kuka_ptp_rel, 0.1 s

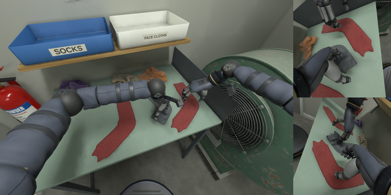R joints 73 54 -81 81 115 -66 -67, 550 -253 902, 0 0 -100, 9 100 0, 63, tips 15 8 124, 21 85 125, 4 86 125, -12 86 122, -28 88 109. L joints 71 11 -86 91 57 -76 45, 485 -75 868, -22 16 -96, -78 57 28, 81, tips 15 1 124, 21 -94 125, 4 -95 125, -13 -96 121, -28 -96 107. Torso joints 691. Base. Head 0 49. Camera 129 0 1400, 66 0 -75, 0 -100 0

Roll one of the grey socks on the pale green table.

R: PTP_REL {A1 0.02, A2 -0.02, A3 -0.01, A4 0.02, A5 -0.03, A6 0.01, A7 0.05}
L: PTP_REL {A1 -0.81, A2 1.98, A3 -0.09, A4 3.41, A5 -3.59, A6 1.73, A7 2.11}
L: GRIP(80.5)
